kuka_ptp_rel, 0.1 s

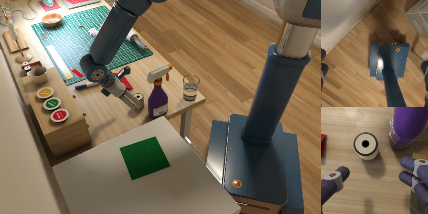R joints 97 59 56 -16 -65 -100, 300 -605 93, -39 30 -87, 60 80 0, 70, tips 0 -44 145, 12 43 147, -12 43 146. L joints 158 0 93 0 -64 90, 546 225 486, 0 0 -100, 0 -100 0, 126, tips 0 75 145, 12 -74 147, -12 -74 147. Torso joints 838. Camera 1030 -306 859, -67 -16 -72, -23 97 0

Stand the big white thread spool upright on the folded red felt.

R: PTP_REL {A1 0.23, A2 1.03, A3 0.14, A4 0.96, A5 -0.13, A6 2.06}
R: GRIP(70.2)
